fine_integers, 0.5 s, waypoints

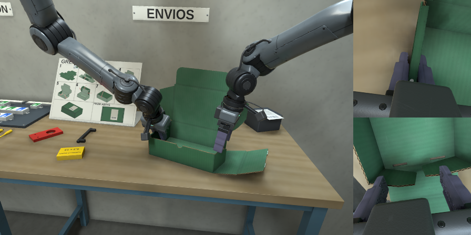R 339 -203 84, -1 15 -99, 100 -3 -1, 82. L 363 38 34, 50 6 -86, -2 -100 -7, 15. Base. Camera -318 -326 435, 84 37 -38, 42 -91 3
33858,-20331,8413,-21682,-21115,-1434,8197,36327,3760,3351,-29673,557,-8019,1478,0,0,0

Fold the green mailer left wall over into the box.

33931,-20266,7428,-21647,-21021,-1269,8357,36335,3699,3067,-30380,173,-8062,778,4,-9,-2
